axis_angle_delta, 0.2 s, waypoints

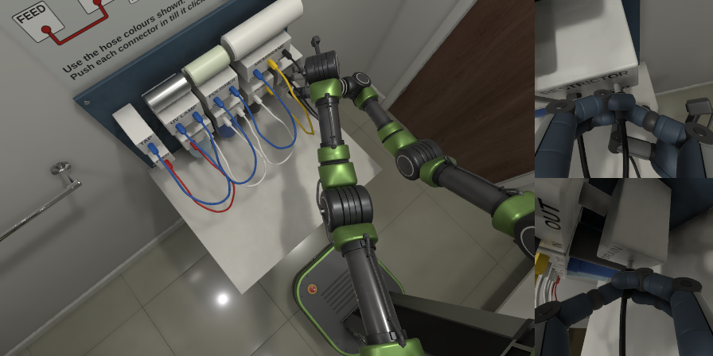R 786 -199 104, 63 73 -26, 23 -51 -83, 0, tips 0 -9 128, 12 -3 126, -12 14 130. L 788 -228 200, 61 -2 -79, -28 -94 -19, 0, tips 0 7 128, 12 2 127, -12 -15 132. Base. Camera 417 254 991, 20 -20 -96, -65 -76 2

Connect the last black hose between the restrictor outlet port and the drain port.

right position: 0.6 0.0 0.0; rotation: -0.86 -0.51 0.02 0.3; thumb: 0.0 1.3 -0.8; index: 0.0 -0.6 -0.4; middle: 0.0 -2.1 -1.5
left position: 0.6 0.0 0.0; rotation: -0.22 -0.98 0.00 1.7; thumb: 0.0 -1.3 -0.8; index: 0.0 0.7 -0.6; middle: 0.0 2.2 -1.6
base: 0.1 0.0 0.0
